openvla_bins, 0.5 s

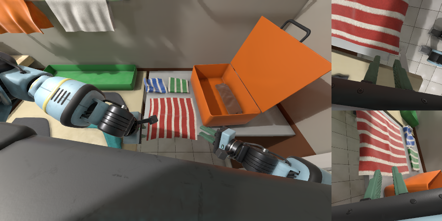R 167 92 496, -57 -31 76, -3 -92 -40, 23. L -102 95 494, 15 32 94, 1 95 -32, 28. Base. Head 9 57. Camera 1308, 0 -54 -84

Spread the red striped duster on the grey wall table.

118 117 120 82 161 134 62 133 104 125 117 137 151 65 128 128 128 128 128
